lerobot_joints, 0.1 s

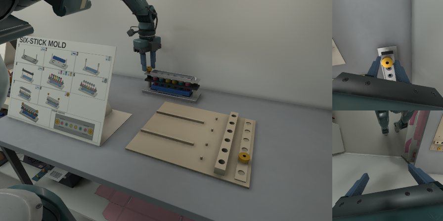R joints -39 137 81 112 -46 100 -110, 317 -153 492, 0 0 -100, 0 100 0, 110. L joints 20 99 -89 46 -26 55 65, 101 789 112, 0 0 -100, 65 76 0, 38. Torso joints 494. Base. Camera 246 -42 425, -7 84 -54, 100 8 0
{"right_j1.pos": -39.4, "right_j2.pos": 137.3, "right_j3.pos": 81.3, "right_j4.pos": 111.9, "right_j5.pos": -45.9, "right_j6.pos": 100.3, "right_j7.pos": -109.5, "right_grip.pos": 100, "left_j1.pos": 19.6, "left_j2.pos": 98.9, "left_j3.pos": -88.6, "left_j4.pos": 46.4, "left_j5.pos": -25.8, "left_j6.pos": 55.4, "left_j7.pos": 64.7, "left_grip.pos": 34, "t1.pos": 493.5, "forward.pos": 0.0, "left.pos": 0.0, "turn_left.pos": 0.0}

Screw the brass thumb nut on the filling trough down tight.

{"right_j1.pos": -39.4, "right_j2.pos": 137.3, "right_j3.pos": 81.3, "right_j4.pos": 111.9, "right_j5.pos": -45.9, "right_j6.pos": 100.3, "right_j7.pos": -109.5, "right_grip.pos": 100, "left_j1.pos": 16.1, "left_j2.pos": 98.9, "left_j3.pos": -86.5, "left_j4.pos": 46.3, "left_j5.pos": -24.2, "left_j6.pos": 55.2, "left_j7.pos": 88.8, "left_grip.pos": 34, "t1.pos": 493.5, "forward.pos": 0.1, "left.pos": 0.1, "turn_left.pos": 0.0}
